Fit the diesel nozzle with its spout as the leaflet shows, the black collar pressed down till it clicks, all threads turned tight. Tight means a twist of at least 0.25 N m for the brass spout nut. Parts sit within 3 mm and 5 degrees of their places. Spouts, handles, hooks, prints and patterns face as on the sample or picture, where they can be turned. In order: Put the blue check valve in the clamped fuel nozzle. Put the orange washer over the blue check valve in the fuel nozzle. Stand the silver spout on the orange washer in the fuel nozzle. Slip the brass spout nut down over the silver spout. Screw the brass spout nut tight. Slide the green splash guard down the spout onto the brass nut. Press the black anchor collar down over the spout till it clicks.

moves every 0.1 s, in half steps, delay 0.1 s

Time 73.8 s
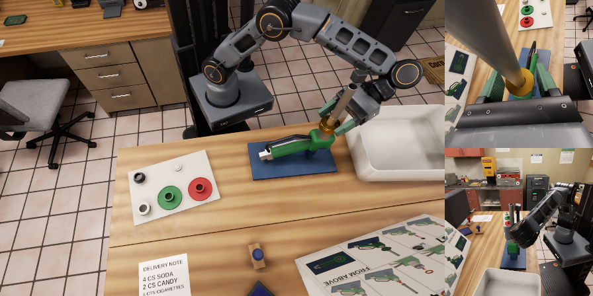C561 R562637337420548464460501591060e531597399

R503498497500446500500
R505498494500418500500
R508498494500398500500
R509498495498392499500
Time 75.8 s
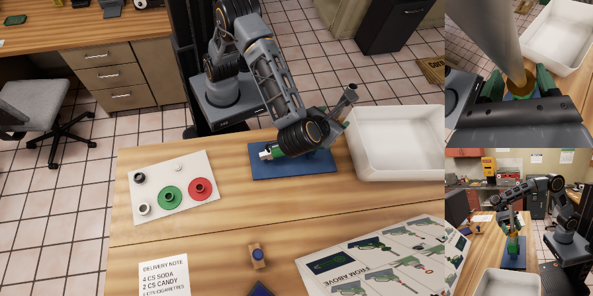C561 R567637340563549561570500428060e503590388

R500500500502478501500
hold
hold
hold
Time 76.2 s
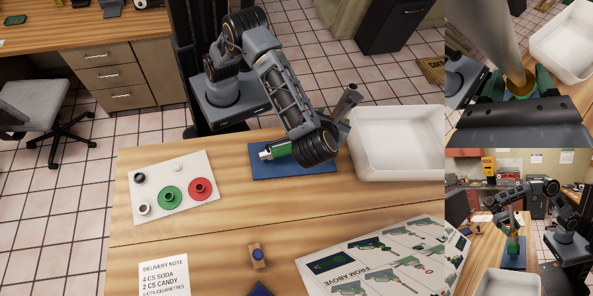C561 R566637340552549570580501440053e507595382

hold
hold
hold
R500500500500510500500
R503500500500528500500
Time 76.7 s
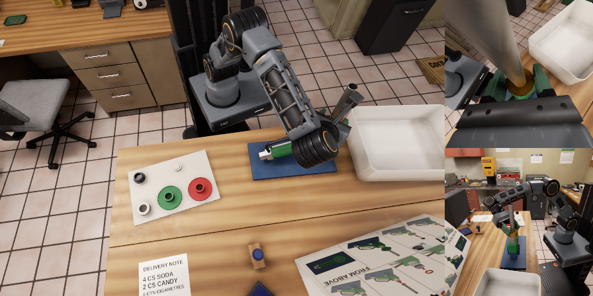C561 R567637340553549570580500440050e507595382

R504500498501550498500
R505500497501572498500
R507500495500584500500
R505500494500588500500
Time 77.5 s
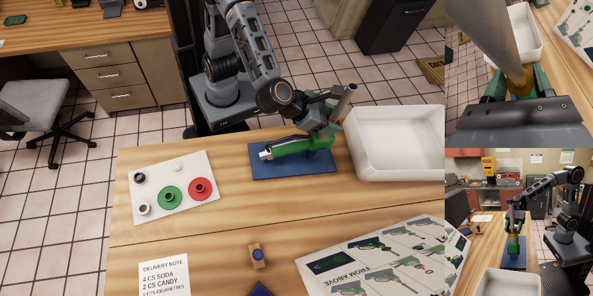C561 R567637337586548485482501402050e493581414

R501502493500588500500
R498502493500588500500
R498502493502588501500
R497502495503588500500
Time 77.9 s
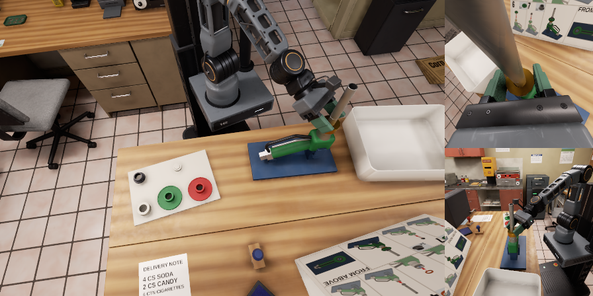C561 R566637336558548435425500434050e486580428

R495502496501588498500
R494502495501588498500
R493504496501590498500
R491504498501590498500
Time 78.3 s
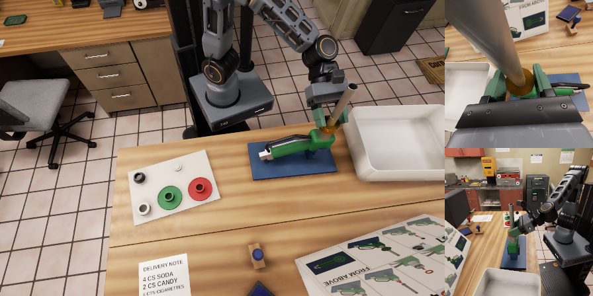C561 R565637335506548413400500493050e493580422

R493504499501588498500
R492504501501588498500
R492504504501590498500
R492504504500590500500
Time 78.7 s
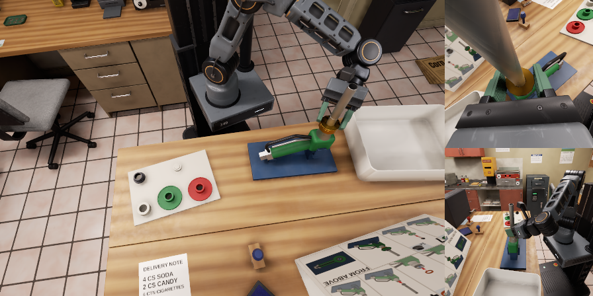C561 R563637336451548428417500556050e513585412

R493504505500580500500
R496504505500562500500
R497504503500540500500
R499504502500524500500
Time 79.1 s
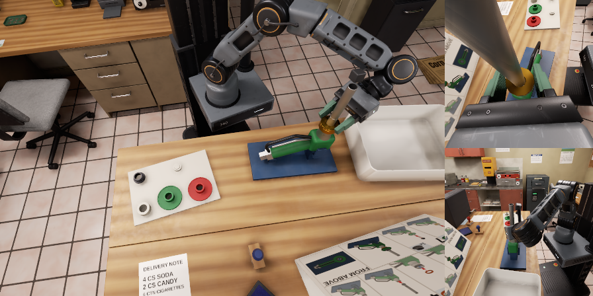C561 R563637337422548460454500589051e529595401

hold
hold
R497504500501508498510
R497504500501508498509
hold
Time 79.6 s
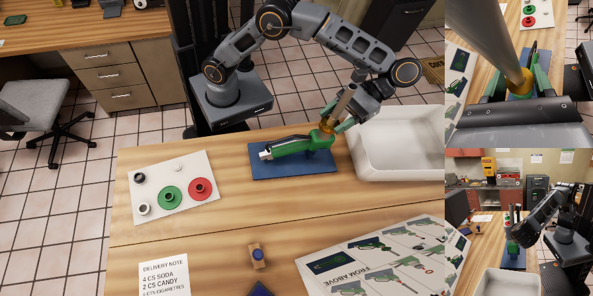C561 R563637337421548463458500591051e531597399

hold
hold
hold
hold
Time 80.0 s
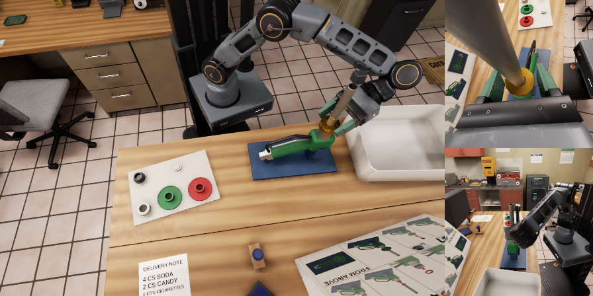C561 R562637337420549466461500592061e531597399

hold
hold
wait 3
R500498497500482500500
R501498496499462502500
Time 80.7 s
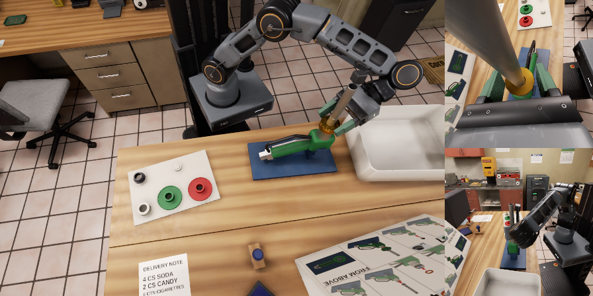C561 R562637337420549465460500592060e531597399

R503498497497442500500
R504500495500428500500
R505500497500420500500
R507500498500418500500
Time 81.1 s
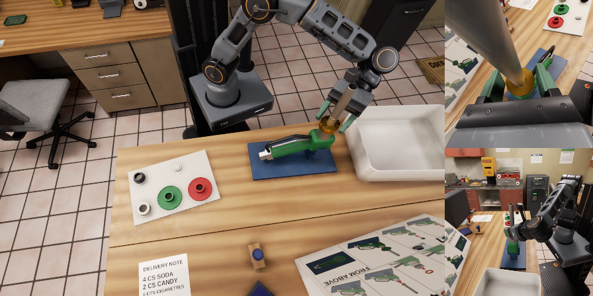C561 R563637336444548433423500564060e521589407

R510500498500418500500
R507500498500420500500
R508500499500420500500
R508500499501418498500
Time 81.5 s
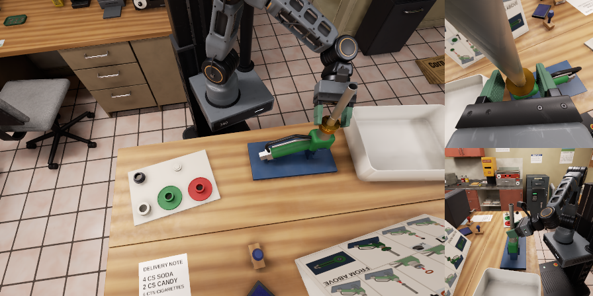C561 R565637335492548413400499509060e502581417

R509500502501418498500
R507498504498418499500
R509498505498418499500
R506500505500422500500
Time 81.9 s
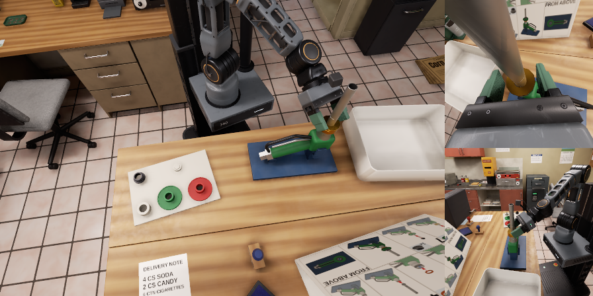C561 R566637336544548424414500450060e487580426

R505500504500436500500
R502498504500454500500
R491496511501476498500
R475492518501492498500
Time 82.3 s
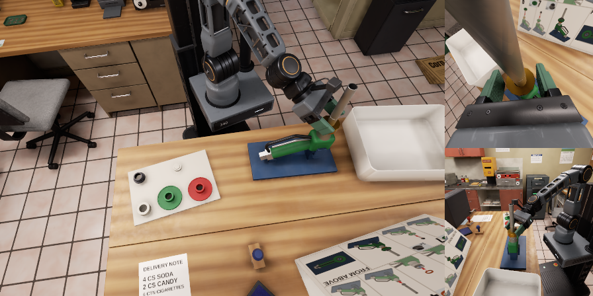C561 R567637337571549449442500419060e487580427

R450486529500498500500
R428486534500500500482
R409496516
R401508491
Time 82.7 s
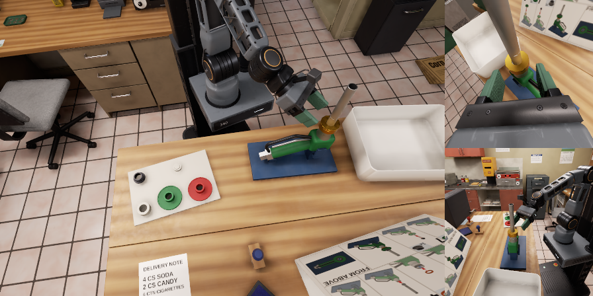C561 R554634343572548451443500418060e482581437

R399520468
R401524460
R403524454
R400524451
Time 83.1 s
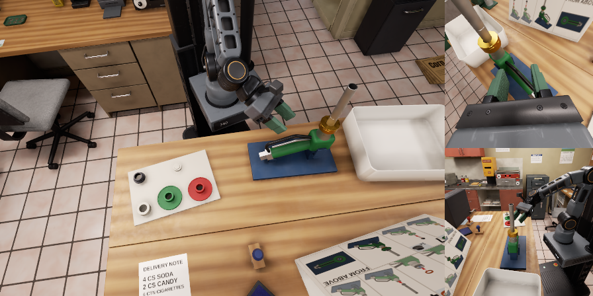C561 R533639337573548451444501417042e486581440

R401524454497502500500
R401526454
R401524454
R399526453
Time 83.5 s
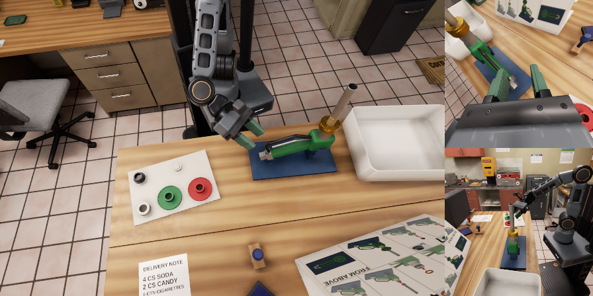C561 R511644327572548450443500418042e489580428

R401524454
R401524454
R402526455
R402528455
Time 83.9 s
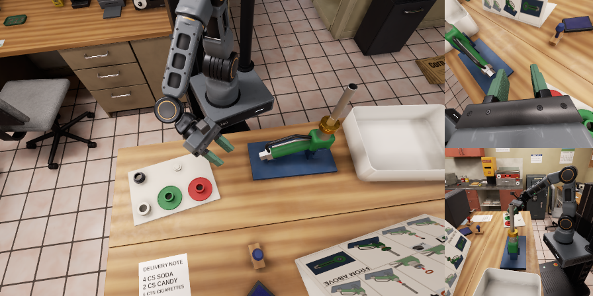C561 R490649318573547450443500418042e484581412

R402534458
R405540461
R407546462
R412550466
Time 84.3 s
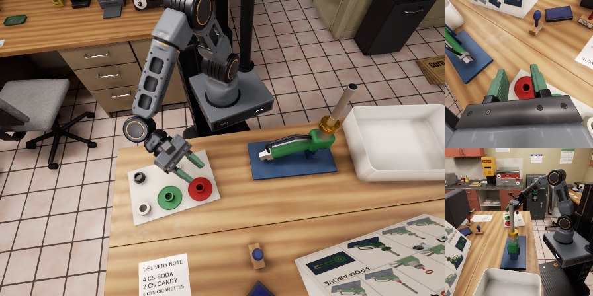C561 R469657309573547450443500418042e473587397

R422552472
R434550476
R448544481498500499500
R462536487
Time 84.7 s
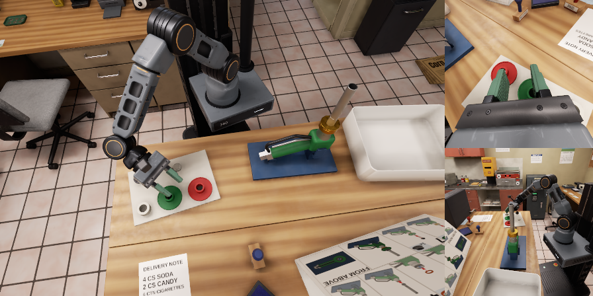C561 R453668303573547450443500418042e461596386

R475526492
R484514494
R491506498
hold
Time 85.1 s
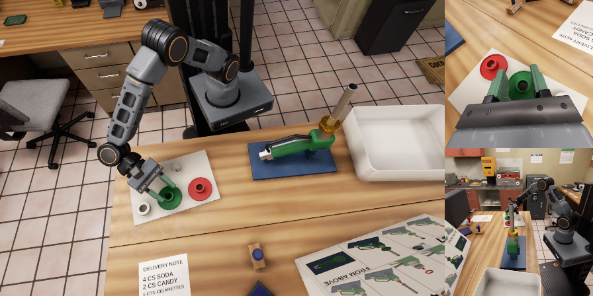C561 R448672302573547450443500418042e456601382

hold
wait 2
R501512498
R501524498
R501528498
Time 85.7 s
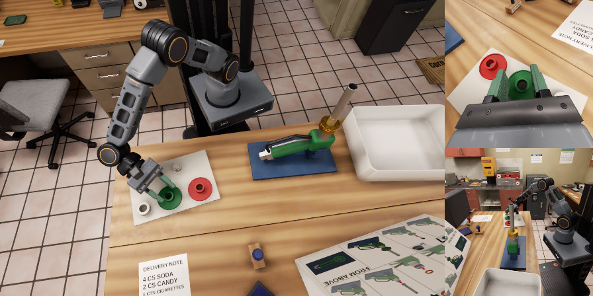C561 R448673302573547450443500418042e455602382

R501526498
R500522500
R498516499
hold
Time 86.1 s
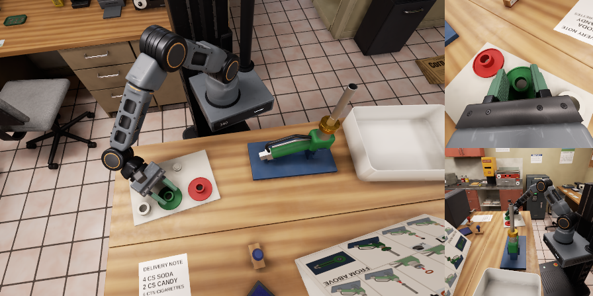C561 R448679302573547450443500418042e454604380

hold
R500500500500500500481
hold
hold
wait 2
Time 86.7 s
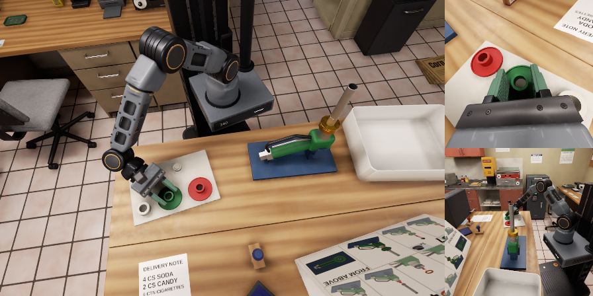C561 R448680302573547450443500418040e453605380

hold
hold
hold
hold
R500500500500500500490
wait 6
R502486501
R504468501
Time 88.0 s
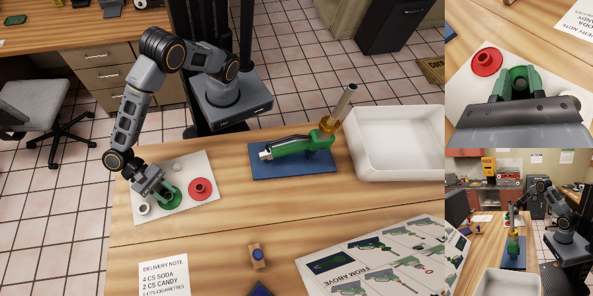C561 R448680302573547450443500418031e453605380

R515442504
R526424509500498500500
R547416516500496500500
R564418520500494500500
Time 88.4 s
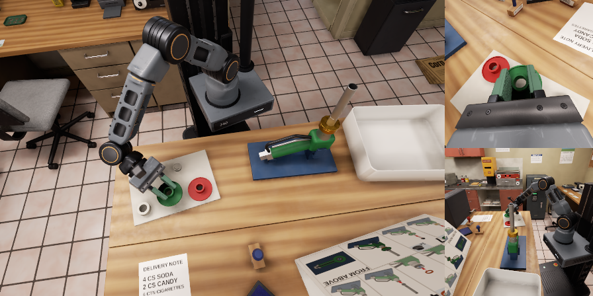C561 R451669302573547450444500417031e458599384

R573420522500494500500
R573422522500494500500
R573422522500494500500
R573424522500492500500
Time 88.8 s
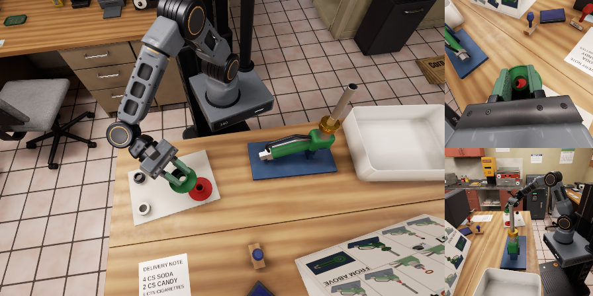C561 R465651307575547453447500415031e469589394

R572424523501492498500
R572422523501494498500
R576422524500494500500
R579426524500494500500
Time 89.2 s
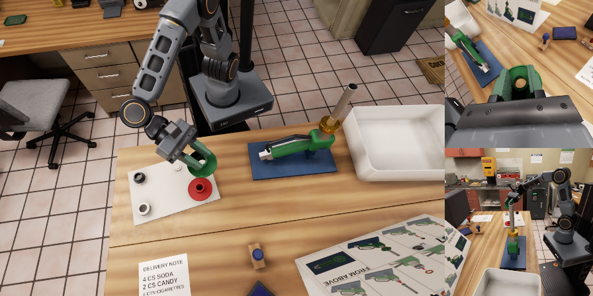C561 R481635311577547457451500413031e479583405

R579430524500494500500
R579434524498494499500
R583436525498494499500
R586438527501494498500
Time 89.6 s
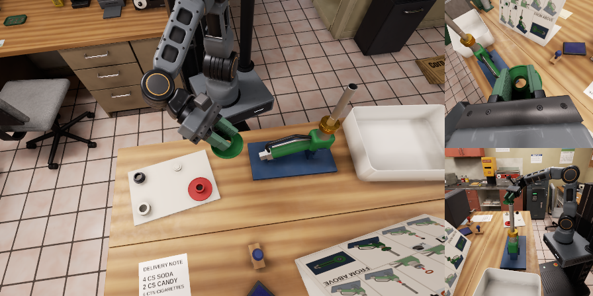C561 R498619316578547460454500411031e486580416

R586442527500494500500
R588446526500494500500
R592450527500494500500
R592452527500494500500
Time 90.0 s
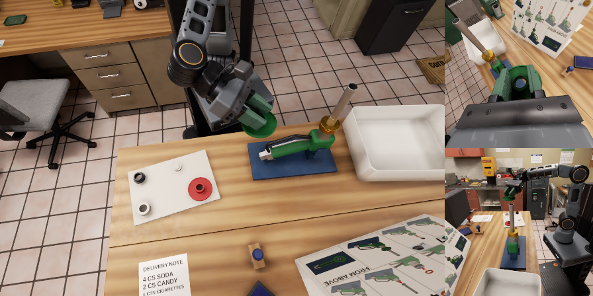C561 R518606322580547463458500409031e489580425

R594454528498494499500
R594458528500494497500
R595466529501494498500
R596474528500494500500
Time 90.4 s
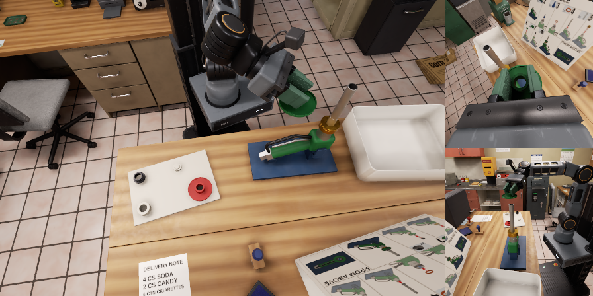C561 R538597328582547467462500407031e488580430

R589484524500494500500
R579494521500494500500
R566500518
R551504514500496500500
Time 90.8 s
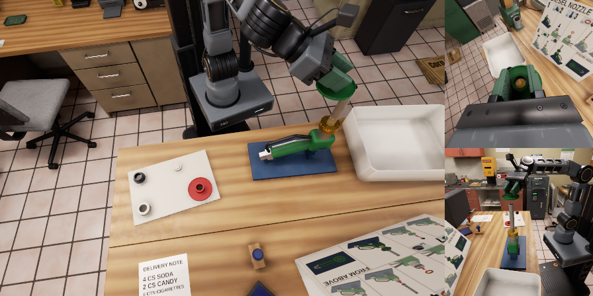C561 R558593334583547470466500406031e487580428

R534504510
R520504504
hold
R503502500
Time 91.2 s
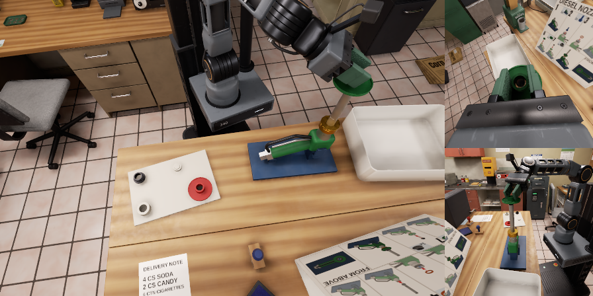C561 R566593336584547472468500405031e488580427

hold
hold
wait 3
R504508498
R508516499
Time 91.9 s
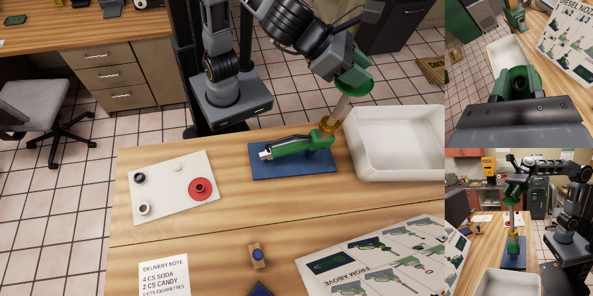C561 R567594336583547472468500405031e488580427

R508520499
R504518501
R500520500
R500528500
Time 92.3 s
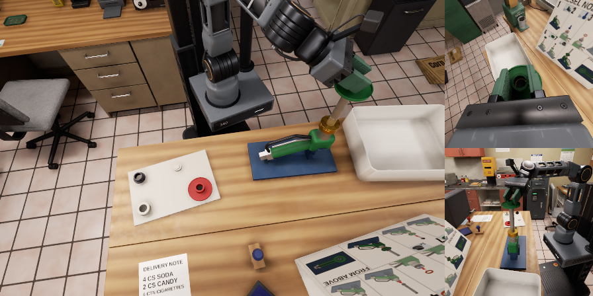C561 R568598336583547472468500405031e488580426

R500546500
R502566501
R502578501
R502582501
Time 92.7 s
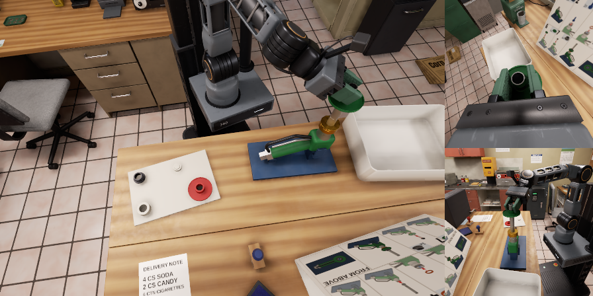C561 R568609336583547472468500405031e488580427

R502582501
R502574501
R502560501
R502546501
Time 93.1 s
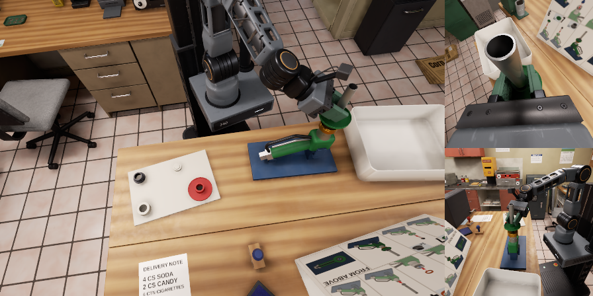C561 R568626337583547472468500405031e489580425

R503532500
R503520500501500498500
R502508501
R502506501500500500500
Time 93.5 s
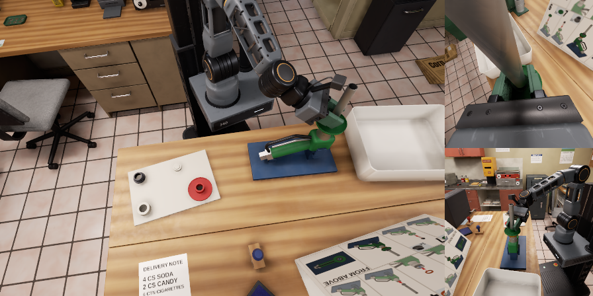C561 R568631337584547471468500405031e490580423

hold
hold
R502506501502500501514
hold
hold
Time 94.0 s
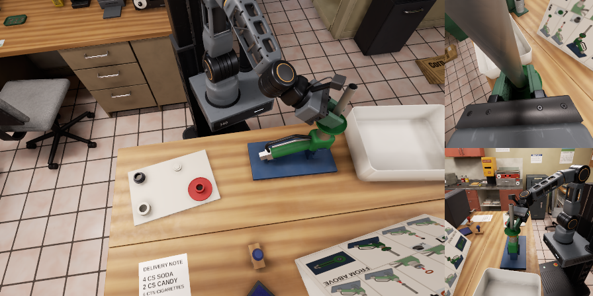C561 R568631337584547471468500405031e490580423

hold
hold
hold
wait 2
R487496503
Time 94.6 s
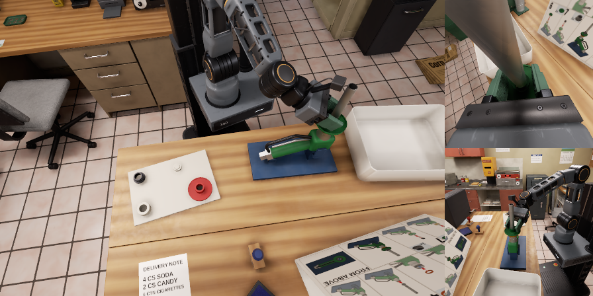C561 R568632337584547472468501405045e490580423

R471492510
R445488517
R424488520500500500496
R407498511
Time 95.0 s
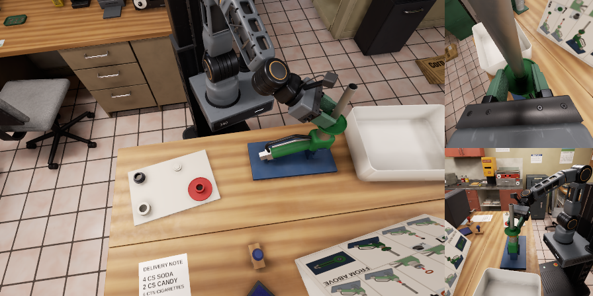C561 R561631339584547472468500405045e488580427

R399512502
R398526491
R401532485
R402536481
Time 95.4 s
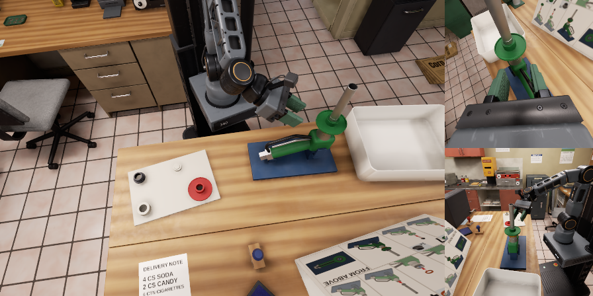C561 R540632340584547471467501405041e488580434

R402536481499500502500
R400538479
R402538481
R400536479
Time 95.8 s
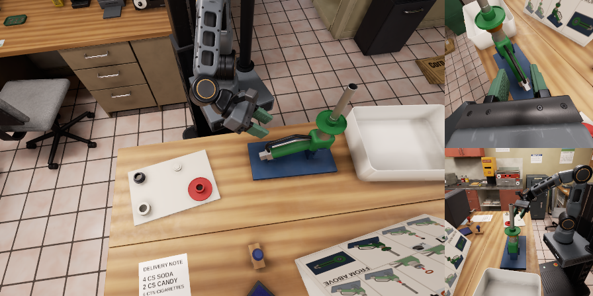C561 R519640336584547471468500405041e489580426

R399536481
R400536479
R400536479
R400536479
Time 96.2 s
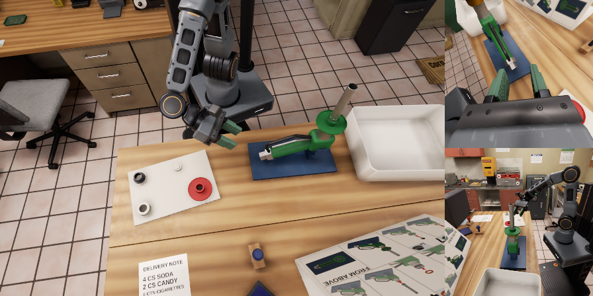C561 R498648332584547471468500405041e485581414

R399536481
R399536481
R399536481
R400536479
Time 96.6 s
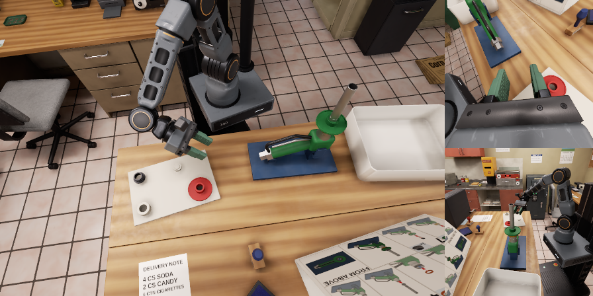C561 R476655328584547472468500405041e474585402

R399536481
R399536481
R399534481
R398532483
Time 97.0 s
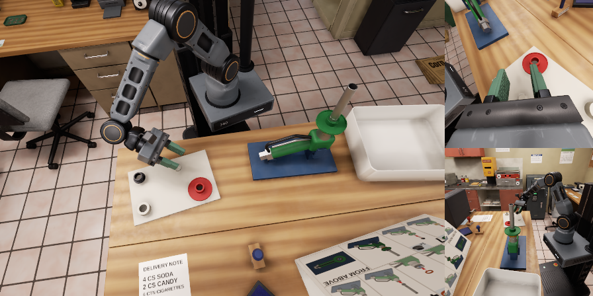C561 R455663325584547472468500405041e460593392

R402530484
R409526484
R418520486
R432514491
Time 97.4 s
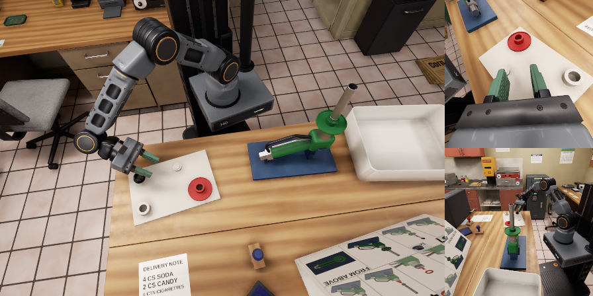C561 R434669321584547472468500405041e447604386

R448510493
R465508495
R480504496
R491502498
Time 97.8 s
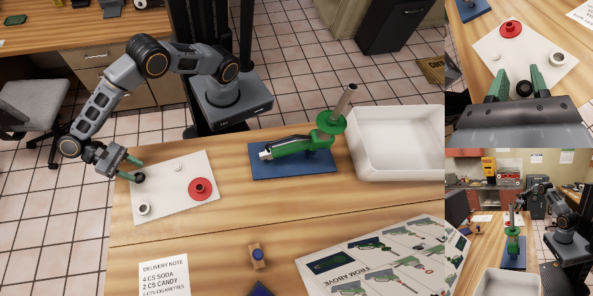C561 R422671320584547472468500405041e440613384

hold
hold
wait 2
R500510500
R500522500
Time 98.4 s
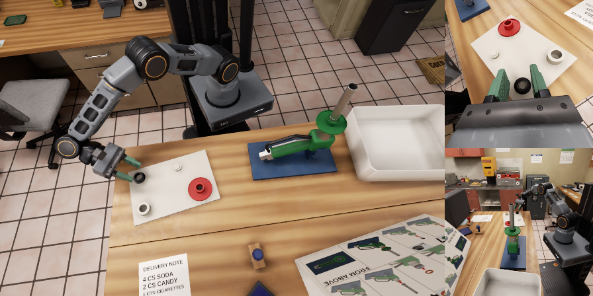C561 R421672319584547471468500405041e439614383

R500530500
R500528500
R500522500
R500514500
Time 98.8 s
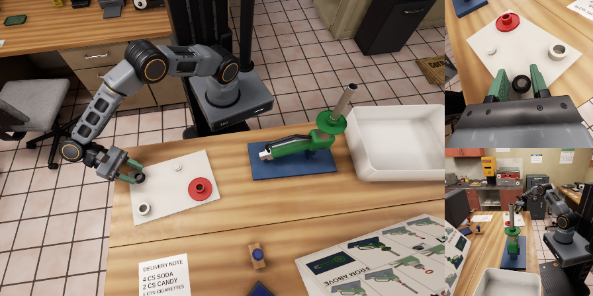C561 R421677319584547471468500405041e438616382

hold
hold
R500500500500502500479
hold
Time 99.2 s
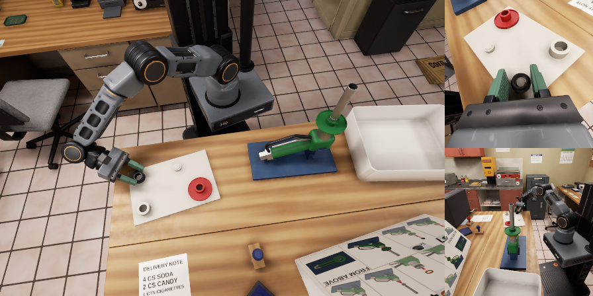C561 R421679319584547471468500405041e438617382

hold
hold
hold
hold
